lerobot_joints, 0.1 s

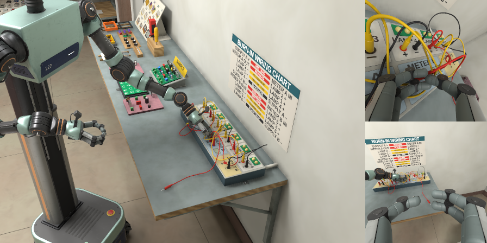R joints -33 21 139 48 -38 59, 421 -147 324, 78 54 -32, 57 -82 0, 19, tips 0 -19 130, 12 17 131, -12 17 131. L joints 20 12 52 56 -26 78, 684 300 80, 80 -21 -57, 19 -81 56, 0, tips 0 7 130, 12 -5 131, -12 3 129. Torso joints 870. Base. Camera 1165 -1034 1197, -35 73 -59, 90 43 0
{"right_j1.pos": -32.7, "right_j2.pos": 21.0, "right_j3.pos": 139.3, "right_j4.pos": 47.8, "right_j5.pos": -37.7, "right_j6.pos": 59.5, "right_grip.pos": 15, "right_thumb_x.pos": 0.0, "right_thumb_y.pos": -18.5, "right_thumb_z.pos": 130.0, "right_index_x.pos": 11.5, "right_index_y.pos": 17.3, "right_index_z.pos": 130.6, "right_middle_x.pos": -11.5, "right_middle_y.pos": 16.9, "right_middle_z.pos": 130.6, "left_j1.pos": 20.0, "left_j2.pos": 11.9, "left_j3.pos": 52.3, "left_j4.pos": 55.9, "left_j5.pos": -26.4, "left_j6.pos": 78.5, "left_grip.pos": 0, "left_thumb_x.pos": 0.0, "left_thumb_y.pos": 6.7, "left_thumb_z.pos": 130.2, "left_index_x.pos": 11.5, "left_index_y.pos": -5.1, "left_index_z.pos": 131.1, "left_middle_x.pos": -11.5, "left_middle_y.pos": 2.6, "left_middle_z.pos": 128.8, "t1.pos": 869.7, "forward.pos": 0.0, "left.pos": 0.0, "turn_left.pos": 0.0}

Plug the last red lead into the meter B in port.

{"right_j1.pos": -32.9, "right_j2.pos": 21.1, "right_j3.pos": 139.4, "right_j4.pos": 47.8, "right_j5.pos": -37.5, "right_j6.pos": 59.5, "right_grip.pos": 15, "right_thumb_x.pos": 0.0, "right_thumb_y.pos": -18.5, "right_thumb_z.pos": 130.2, "right_index_x.pos": 11.5, "right_index_y.pos": 17.3, "right_index_z.pos": 130.9, "right_middle_x.pos": -11.5, "right_middle_y.pos": 17.4, "right_middle_z.pos": 131.0, "left_j1.pos": 19.9, "left_j2.pos": 11.9, "left_j3.pos": 52.5, "left_j4.pos": 55.8, "left_j5.pos": -26.6, "left_j6.pos": 78.7, "left_grip.pos": 6, "left_thumb_x.pos": 0.0, "left_thumb_y.pos": 16.7, "left_thumb_z.pos": 129.2, "left_index_x.pos": 11.5, "left_index_y.pos": -16.1, "left_index_z.pos": 130.1, "left_middle_x.pos": -11.5, "left_middle_y.pos": -12.4, "left_middle_z.pos": 129.8, "t1.pos": 870.0, "forward.pos": 0.1, "left.pos": 0.0, "turn_left.pos": 0.0}
